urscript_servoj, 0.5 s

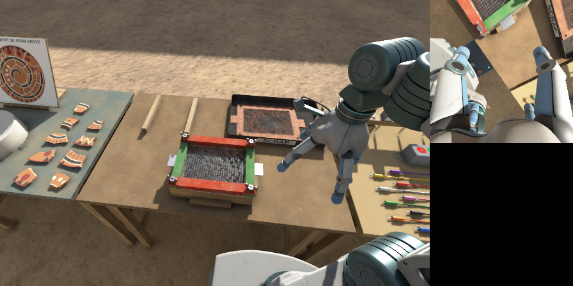R joints 62 -92 -18 110 3 88 101, 349 -33 260, 0 0 -100, 27 -96 0, 160, tips 0 -93 158, 93 0 158, 0 94 158, -93 0 158. Torso joints 521. Base. Head 9 50. Camera 16 175 689, 64 10 -77, 16 -99 0
servoj([1.0860, -1.5983, -0.3146, 1.9117, 0.0534, 1.5445, 1.7553])
rq_move(0)
set_thumb([0.000, -0.093, 0.158])
set_index([0.093, 0.000, 0.158])
set_middle([0.000, 0.094, 0.158])
set_ring([-0.093, 0.000, 0.158])
set_torso([0.521])
set_base([0.000, 0.000, 0.0000])
set_head([0.1563, 0.8722])

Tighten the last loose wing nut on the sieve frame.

halt
